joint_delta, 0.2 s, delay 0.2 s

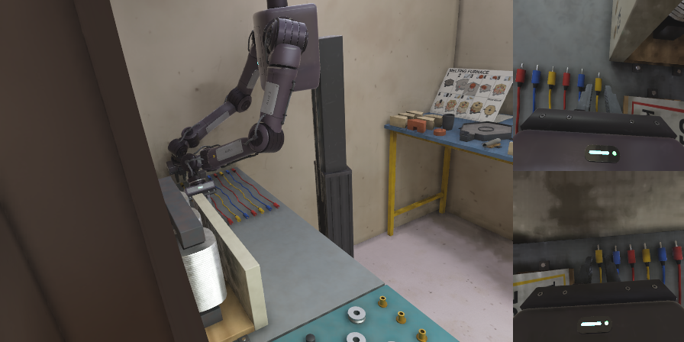R joints 27 17 -45 59 -6 -77 113, 549 -252 867, 16 -47 -87, -95 -32 0, 22. L joints 17 8 -52 66 32 -100 120, 414 155 867, -16 47 -87, 95 31 0, 23. Torso joints 942. Base. Camera 289 1289 1485, -6 -92 -38, -99 12 -12

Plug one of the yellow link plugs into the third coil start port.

R504495500481503511500500 L497497505489499513498500 B500500500
